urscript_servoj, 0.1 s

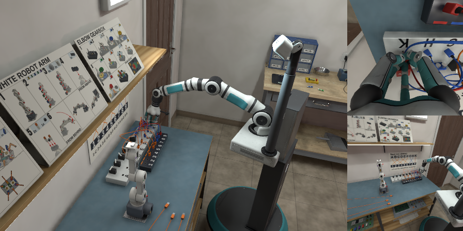R joints -11 62 54 11 56 -53, 791 180 73, 12 19 -98, 52 83 22, 11, tips 0 -7 146, 9 -4 147, 11 13 144, -10 12 146, -8 0 147. Torso joints 622. Base. Camera -298 1647 1289, 44 -72 -53, -84 -55 5
servoj([-0.1862, 1.0839, 0.9357, 0.1984, 0.9752, -0.9238])
rq_move(238)
set_thumb([0.000, -0.007, 0.146])
set_index([0.009, -0.004, 0.147])
set_middle([0.011, 0.013, 0.144])
set_ring([-0.010, 0.012, 0.146])
set_little([-0.008, 0.000, 0.147])
set_torso([0.622])
set_base([0.000, 0.000, 0.0000])

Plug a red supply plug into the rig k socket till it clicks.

servoj([-0.1865, 1.0866, 0.9347, 0.2006, 0.9705, -0.9255])
rq_move(221)
set_thumb([0.000, 0.019, 0.126])
set_index([-0.027, 0.009, 0.114])
set_middle([-0.010, -0.014, 0.119])
set_ring([0.012, -0.016, 0.117])
set_little([0.029, 0.008, 0.112])
set_base([0.000, 0.000, -0.0002])
